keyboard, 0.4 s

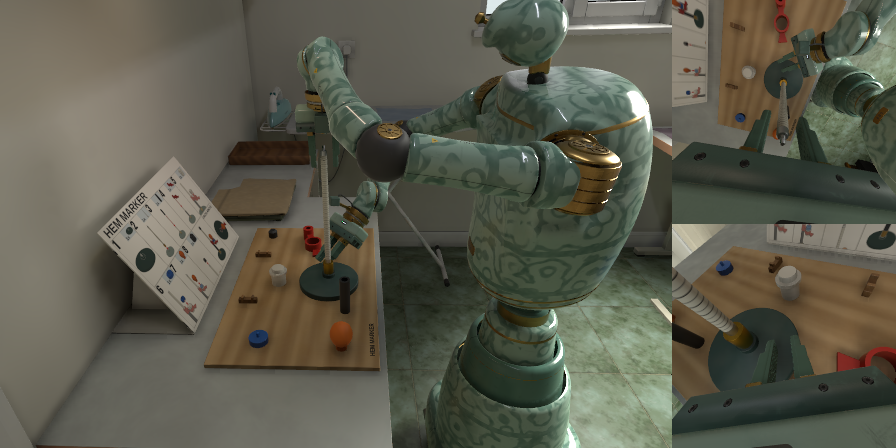R -49 666 999, -63 63 -47, -60 0 80, 20. L -35 371 943, 0 100 0, 100 0 1, 36. Base. Camera 713, -1 49 87, 100 3 0

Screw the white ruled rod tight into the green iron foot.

R> r15 w1 e1 z5 L> a1 r14 s1
